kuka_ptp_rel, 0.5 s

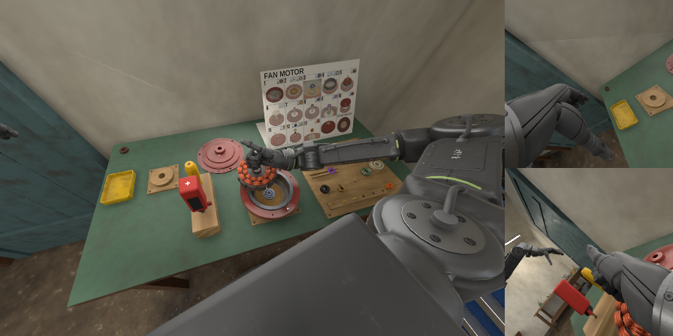R joints 74 81 -110 126 32 36 118, 364 -135 188, -29 96 5, 96 29 7, 0, tips 51 82 66, 19 38 47, 4 36 43, -10 35 40, -24 35 47. L joints 147 61 -128 114 91 -67 49, 503 269 317, 0 0 -100, -100 0 0, 81, tips 13 10 103, 18 -89 104, 3 -90 105, -11 -90 102, -24 -88 86. Torso joints 682. Base. Camera 120 -35 536, 53 -27 -80, -46 -89 0

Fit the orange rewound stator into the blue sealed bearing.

R: PTP_REL {A1 -2.59, A2 4.99, A3 -1.75, A4 1.10, A5 -2.98, A6 4.13, A7 -1.08}
R: SET_thumb({thumb_x -1.3, thumb_y 0.7, thumb_z -0.2})
L: PTP_REL {A1 -0.12, A2 -0.10, A3 -0.01, A4 -0.16, A5 0.02, A6 0.09, A7 -0.06}
